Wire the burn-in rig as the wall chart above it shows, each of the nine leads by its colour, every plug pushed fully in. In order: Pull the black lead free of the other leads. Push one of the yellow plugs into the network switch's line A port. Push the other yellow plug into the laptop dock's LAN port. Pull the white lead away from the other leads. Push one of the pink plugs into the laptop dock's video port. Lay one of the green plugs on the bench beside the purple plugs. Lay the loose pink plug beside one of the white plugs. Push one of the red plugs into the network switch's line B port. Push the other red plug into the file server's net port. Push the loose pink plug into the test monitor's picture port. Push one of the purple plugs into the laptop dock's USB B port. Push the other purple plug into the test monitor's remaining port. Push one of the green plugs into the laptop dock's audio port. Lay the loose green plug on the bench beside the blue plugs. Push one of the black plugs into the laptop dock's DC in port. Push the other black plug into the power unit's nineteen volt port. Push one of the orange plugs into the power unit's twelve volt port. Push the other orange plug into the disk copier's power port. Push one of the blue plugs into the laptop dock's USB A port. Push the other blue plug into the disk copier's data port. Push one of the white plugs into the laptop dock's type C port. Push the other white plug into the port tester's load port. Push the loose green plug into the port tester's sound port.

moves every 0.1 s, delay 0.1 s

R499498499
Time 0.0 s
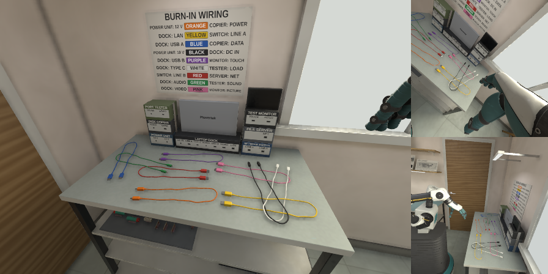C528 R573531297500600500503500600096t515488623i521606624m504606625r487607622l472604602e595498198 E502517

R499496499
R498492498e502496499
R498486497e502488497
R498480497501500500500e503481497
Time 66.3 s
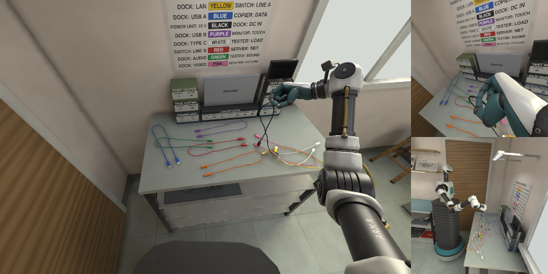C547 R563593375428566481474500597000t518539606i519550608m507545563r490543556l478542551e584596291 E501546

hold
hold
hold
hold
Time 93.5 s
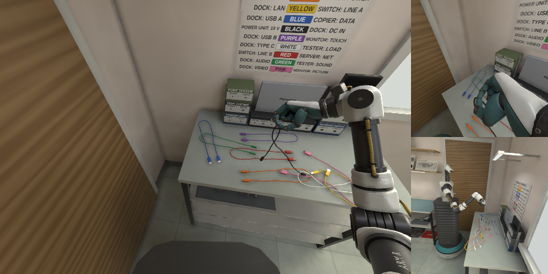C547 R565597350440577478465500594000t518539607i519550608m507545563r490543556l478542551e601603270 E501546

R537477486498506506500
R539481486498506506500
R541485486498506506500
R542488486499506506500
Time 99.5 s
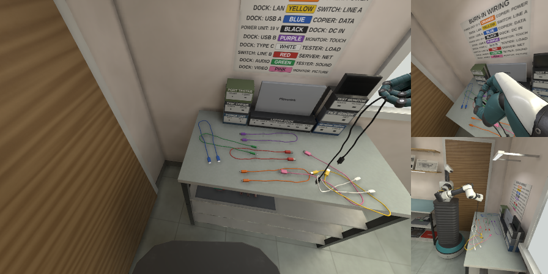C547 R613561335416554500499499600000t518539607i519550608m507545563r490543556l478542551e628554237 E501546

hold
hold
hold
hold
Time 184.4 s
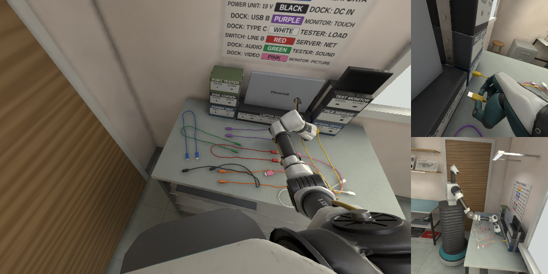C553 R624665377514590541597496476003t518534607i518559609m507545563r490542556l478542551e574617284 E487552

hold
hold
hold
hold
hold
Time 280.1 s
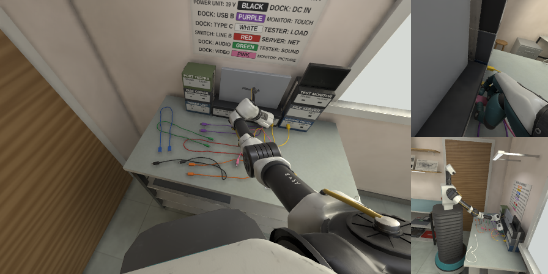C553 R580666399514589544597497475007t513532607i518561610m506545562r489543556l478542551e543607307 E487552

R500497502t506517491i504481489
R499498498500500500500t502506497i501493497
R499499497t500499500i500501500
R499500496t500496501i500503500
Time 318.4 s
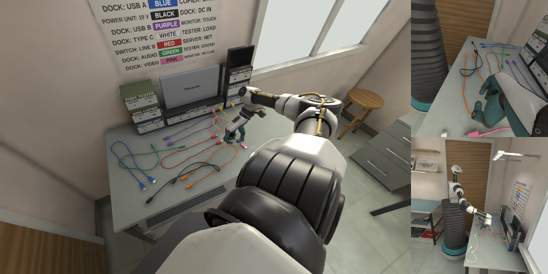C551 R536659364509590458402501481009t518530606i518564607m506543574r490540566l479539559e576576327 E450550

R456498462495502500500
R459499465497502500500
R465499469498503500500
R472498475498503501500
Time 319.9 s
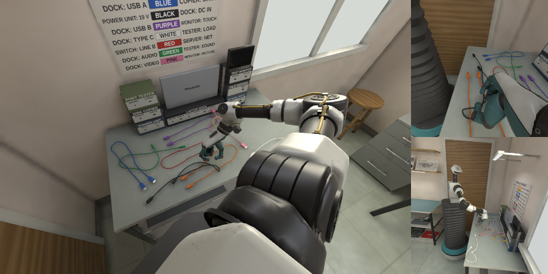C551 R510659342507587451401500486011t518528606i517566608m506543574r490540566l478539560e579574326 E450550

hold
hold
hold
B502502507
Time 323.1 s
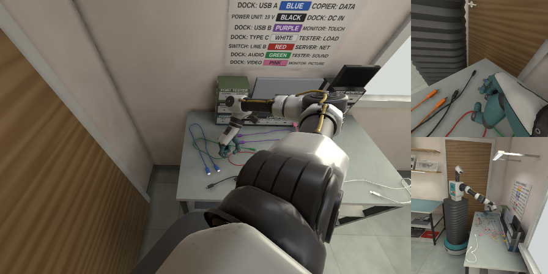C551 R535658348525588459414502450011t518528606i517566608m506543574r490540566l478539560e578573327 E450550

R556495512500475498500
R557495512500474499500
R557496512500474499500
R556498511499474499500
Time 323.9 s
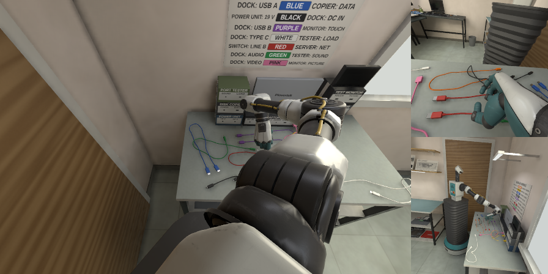C551 R584658361547587487471501404011t518528606i517566608m506543574r490540566l478539560e578577325 E450550

R541516506499477499500
R531518503500481499500
R520515501500486499500
R512510500501490499500
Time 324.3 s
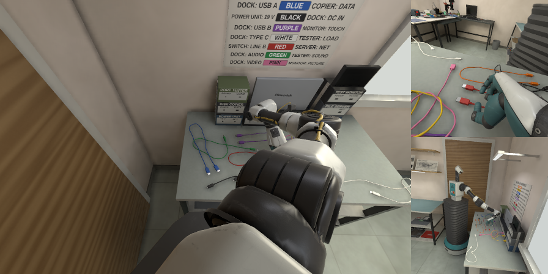C551 R600666364549587500501500400011t518528606i517566608m506543574r490540566l478539560e578586320 E450550

R505505499
R501501499501498500500
hold
hold
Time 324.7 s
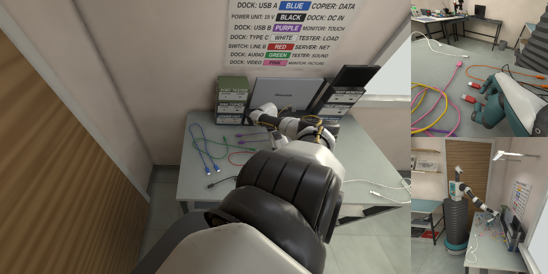C551 R603668364549587504507500400011t518528606i517566608m506543574r490540566l478539560e578589319 E450550

hold
R499497498
R504500499
R512506500
R515510499500501500500
R509510498
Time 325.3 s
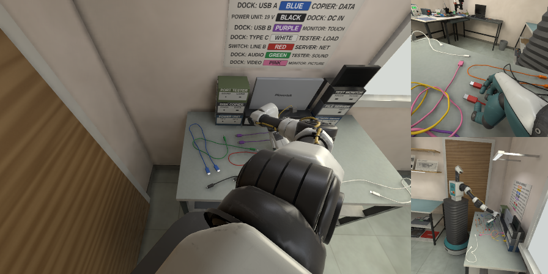C551 R605670365549587504507500400011t518528606i517566608m506543574r490540566l478539560e577592318 E450550

R502508498500500499500
R499505498
R498502498
hold
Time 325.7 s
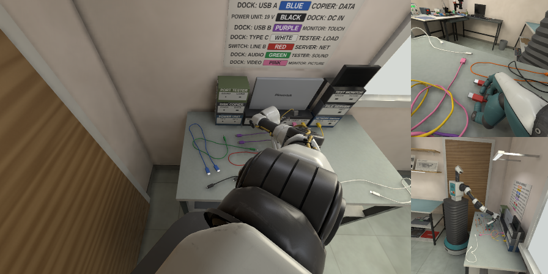C551 R608674365550587503506500400011t518528606i517566608m506543574r490540566l478539560e572598318 E450550

hold
hold
Rt500505500i501495500
hold
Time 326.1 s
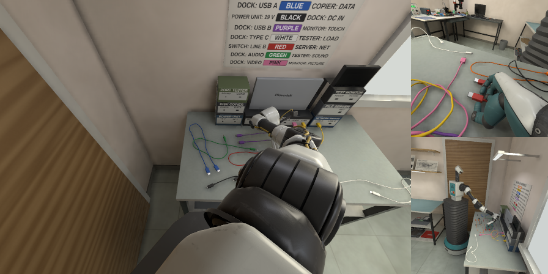C551 R608675365550587503507500400011t518528606i517566608m506543574r490540566l478539560e571599318 E450550

Ri501495500
R499497498i500495500
Ri499500500
Rt501504497i501493496m500500499r500500498l500500499
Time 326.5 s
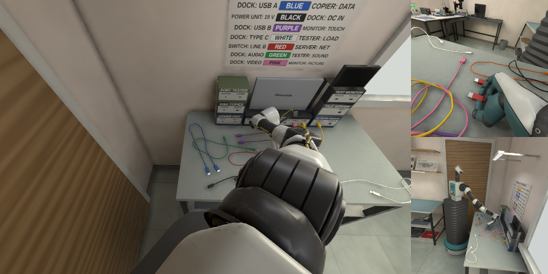C551 R608675365550587503507500400004t517533606i518560608m506543574r490540566l478539560e571599318 E450550

Rt502512493i503487491m500500497r500500497l501500497
Rt502518490i504482488r500500497
Rt502518490m500500497r500500497l501501497
Rt502520489i504480488m500500497r500500497
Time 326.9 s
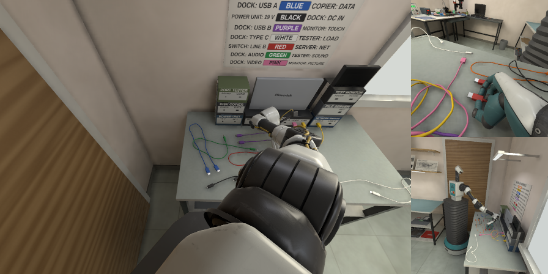C551 R608675365550587503507500400003t518533605i519559607m506543572r490540564l479539557e571599318 E450550

R498496498m500500497r500500497l500500498
R498494498m500500497r500500497l500500498
R499492498i505480486m500500497r500500497l500500498
R499489498
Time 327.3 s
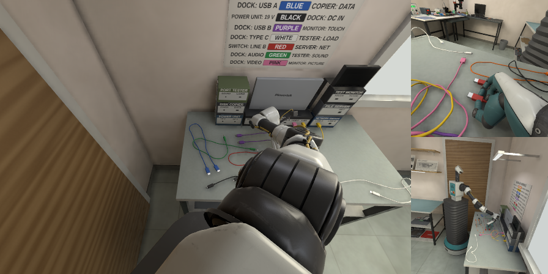C551 R608674365550587503507500400003t518533606i518559608m506543568r490540560l479540555e572598318 E450550

R499490498t502520487m500500497r500501498l500501498
hold
hold
Rm500501498r499501499l500501499
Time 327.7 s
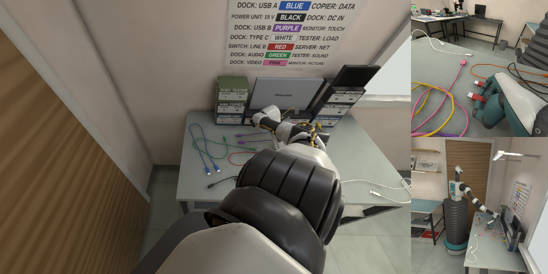C551 R608672365550587503507500400003t518533606i518559608m506543565r491541558l479541552e574595318 E450550

hold
hold
Rm500501500r500501499l500500499
R498496497
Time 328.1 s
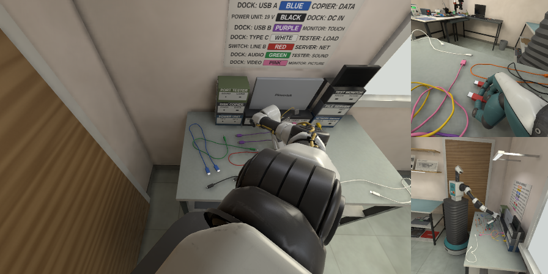C551 R608672365550587503507500400003t519533606i518559608m506544563r490541557l478542551e574595318 E450550

hold
R498496497
hold
hold
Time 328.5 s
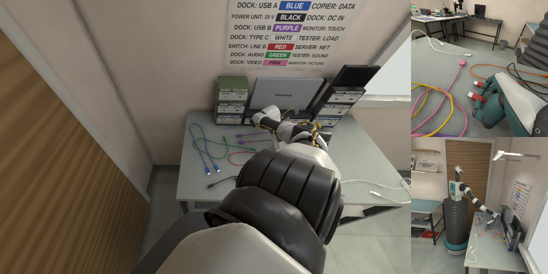C551 R608672364550587503507500400004t519533606i518559608m506545563r490542556l478542551e575594318 E450550

R498495499501503499500
R498492499503506497500
R497489500506510494500
R496487500508513492500
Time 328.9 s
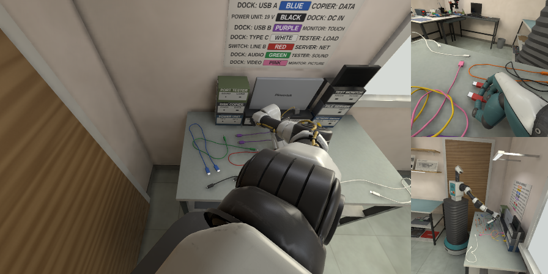C551 R608670364553585503501503400004t519533606i518559608m506545563r490542556l478542551e576593318 E450550

R494485500510517491500
R492484500511519490500
R491484500512520489500
R490484501512521489500t500520487r500501500
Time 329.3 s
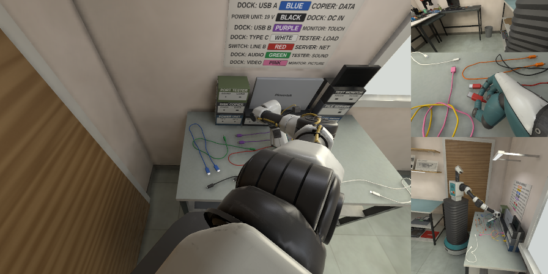C551 R606665365564577500478519404004t519533606i518559608m506545563r490542556l478542551e577588320 E450550

R489485502513521489500
R487487503513521489500
R487490503513520489500
R486491503514520490500
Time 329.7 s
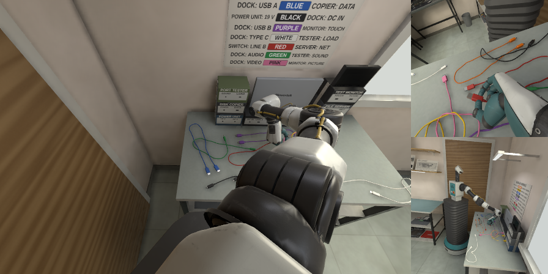C551 R602660367575566492456541420004t517534606i518559609m506545563r490543556l478542551e579582322 E450550

R486492503514521490500
R486493503514520490500
R484494503514520490500
R484494503514520490500
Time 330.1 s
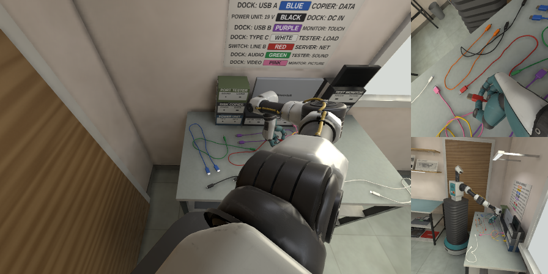C551 R596657368580556482444563446003t517534606i518559609m506545563r490543556l478542551e579578324 E450550

R484496503514521490500
R485496504515521490500
R484497504515520491500
R484497504515520491500
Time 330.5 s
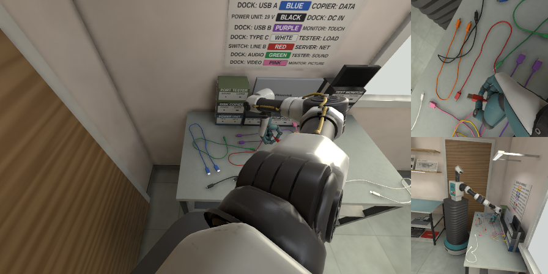C551 R590656370581550468443579479003t517534606i518559609m506545563r490543556l478542551e579575325 E450550

R484497503515520491500
R484497503515520491500
R484497503515521491500
R484498504515521492500
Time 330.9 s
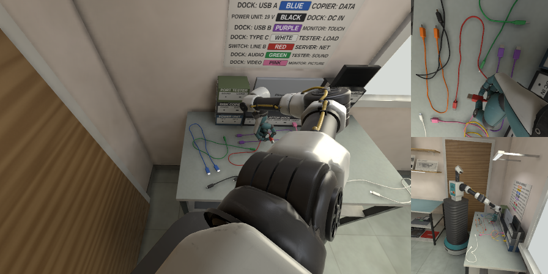C551 R583656372576548456452587513003t516534606i518559609m506545563r490543556l478542551e579570327 E450550

R484498503515520492500t503519488i505479484
R484498503515520492500
R485498503515520492500
R485498502515519494500
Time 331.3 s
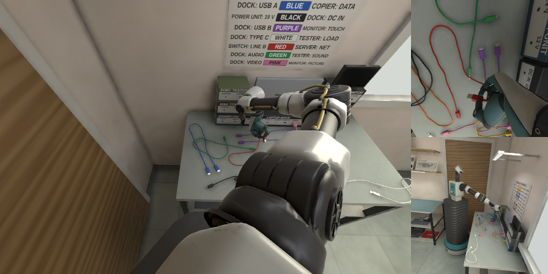C551 R576657374566550445471585544003t517534606i518559609m506545563r490543556l478542551e579569327 E450550

R491497501510512496500
hold
R499498498500501500500
hold
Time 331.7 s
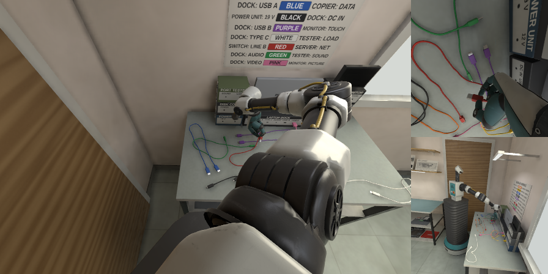C551 R573657375561554442483581556003t517534606i518559609m506545563r490543556l478542551e578567328 E450550

hold
hold
R495497498507509497500
R489497499514517494500
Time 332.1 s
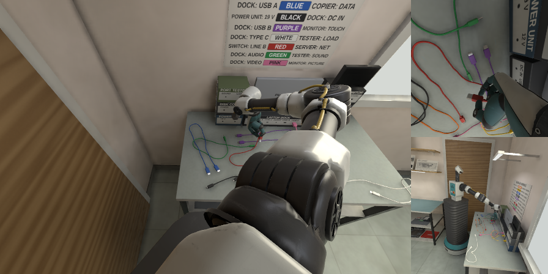C551 R572657374560554441484580557003t517534606i518559609m506545563r490543556l478542551e579569327 E450550

R486497501516520494500e494482508
R485498501516520495500e498496502
R484498501517520495500e505511495
R486498500516519496500
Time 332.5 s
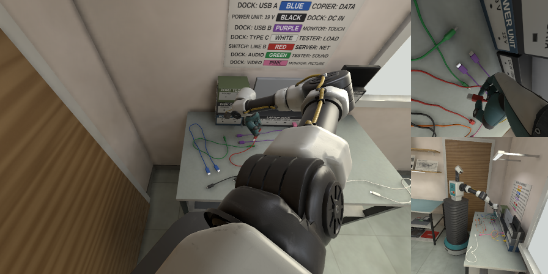C551 R566657376547563439510565575003t517534606i518559609m506545563r490543556l478542551e577562330 E450550

R492497499510512497500
hold
hold
hold
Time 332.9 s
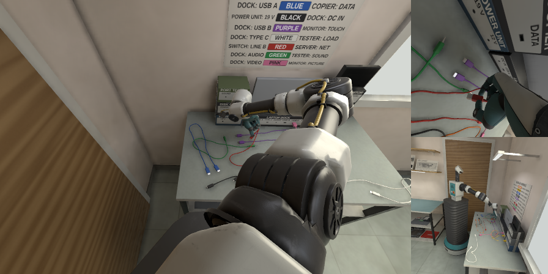C551 R563658376541569441523555580003t517534606i518559609m506545563r490543556l478542551e578565329 E450550

hold
R500497498500500500500
R501498499
Re499498501
hold
R500497498
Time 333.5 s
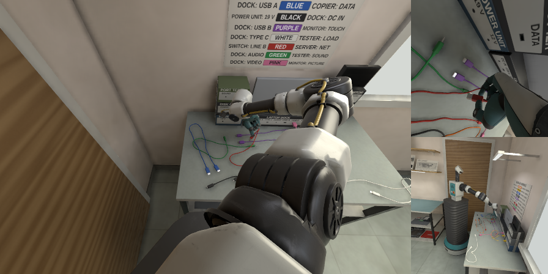C551 R563658376541569441523555580003t517534606i518559609m506545563r490543556l478542551e578565329 E450550

hold
hold
B497497498
B492493494
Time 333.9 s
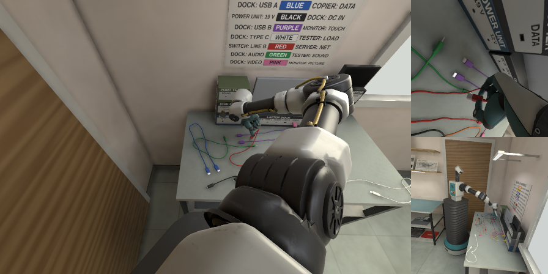C551 R563658376541569441523555580003t517534606i518559609m506545563r490543556l478542551e578564329 E450550

B485487489
B480483485
B476479482
B473476480
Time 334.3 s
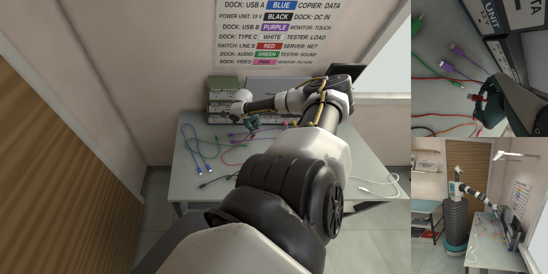C551 R564658376541569441523555580003t517534606i518559609m506545563r490543556l478542551e576564330 E450550

Rt504521487i505478485 B470475479
B470475478
R499496497 B472476479
B475478481
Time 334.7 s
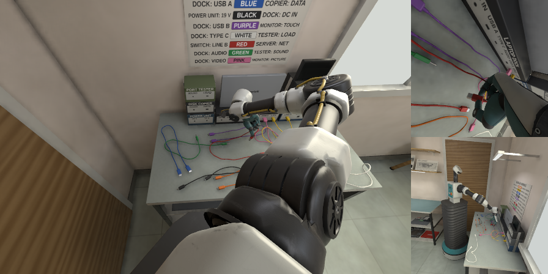C551 R563658376541569441523555580004t518534607i518559609m506545563r490543556l478542551e574564330 E450550

B477481483
B482485487
B489490492
B495495496
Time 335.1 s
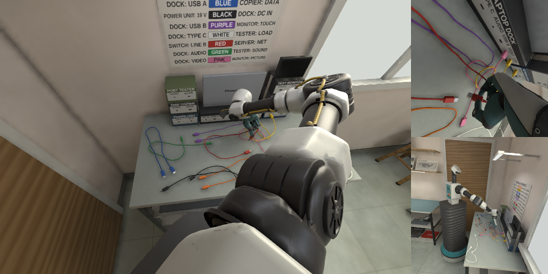C551 R562658376541569441523555580004t518533607i518559609m506545563r490543556l478542551e575563330 E450550

B497496497
B495493495
B490488491
B485483487
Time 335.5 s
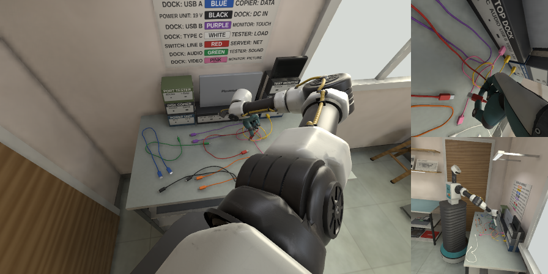C551 R564657376541569441523555580004t518533607i518559609m506545563r490543556l478542551e578563330 E450550

B481477484
B479474481
B477472479
B476471479
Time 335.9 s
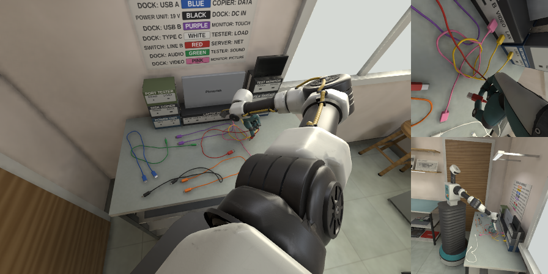C551 R563658376541569440523555580004t518533607i518559609m506545563r490543556l478542551e575564330 E450550

B477472480
B478473480
B481476482
B484480485
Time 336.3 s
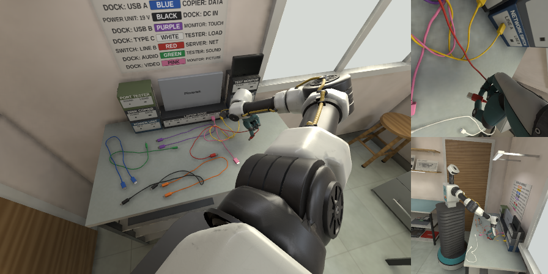C551 R563658376541569441523555580004t518533607i518559609m506545563r490543556l478542551e575563330 E450550

B488485489
B493491494
hold
hold
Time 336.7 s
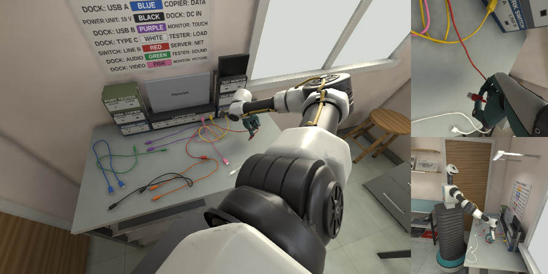C551 R562658376541569441523555580004t519533607i518559609m506545563r490543556l478542551e576563329 E450550

hold
hold
hold
hold
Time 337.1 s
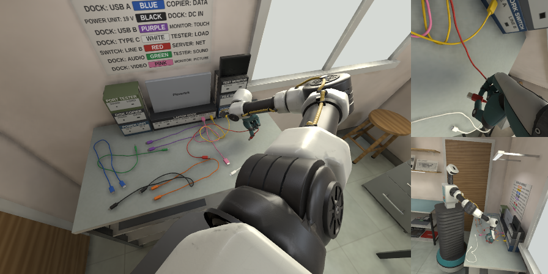C551 R563657376541569441523555580004t519533607i518559609m506545563r490543556l478542551e578563330 E450550

hold
hold
hold
R499497501503503500500
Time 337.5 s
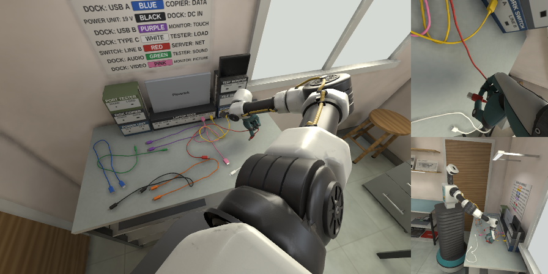C551 R563658376541569441523555580004t519533607i518559609m506545563r490543556l478542551e577563329 E450550

R499496505506506500500e503509496
R498496509509510500500
R496496512512514500500
R495496515516517500500
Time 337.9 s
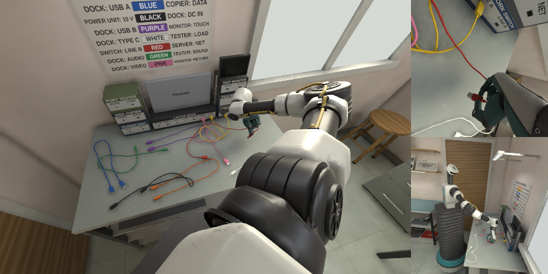C551 R562658380534575444532547582004t519533607i518559609m506545563r490543556l478542551e579567328 E450550

R494495518518518500500
R494494519519518500500
R493495518520518501500
R494495517521518502500
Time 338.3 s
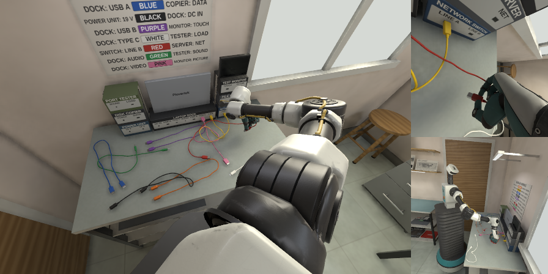C551 R559657388521588458554526580004t519533607i518559609m506545563r490543556l478542551e579577325 E450550

R495495517521517503500
R495495517521516504500
R495496517521516505500
R494497517521516505500
